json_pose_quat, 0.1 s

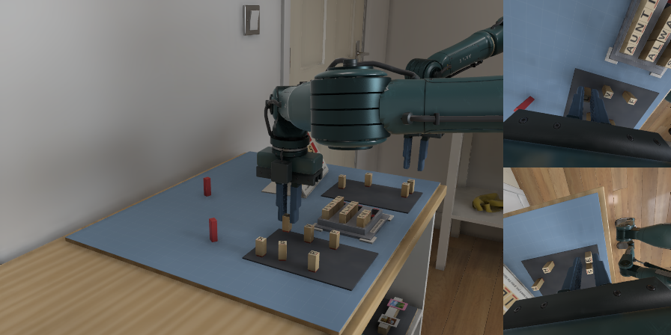R 383 -232 879, 0 0 -100, -100 0 0, 21. L 522 131 859, 0 0 -100, -100 -7 0, 13. Base. Camera 152 860 1222, 50 -81 -31, -85 -52 -1
{"right": {"position": [0.383, -0.232, 0.879], "rotation": [0.000, 0.708, -0.707, -0.002], "gripper": 0.021}, "left": {"position": [0.522, 0.131, 0.859], "rotation": [0.002, -0.730, 0.683, -0.001], "gripper": 0.013}, "base": [0.000, 0.000, 0.000]}

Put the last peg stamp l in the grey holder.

{"left": {"position": [0.511, 0.117, 0.882], "rotation": [0.002, -0.727, 0.687, 0.000], "gripper": 0.000}}
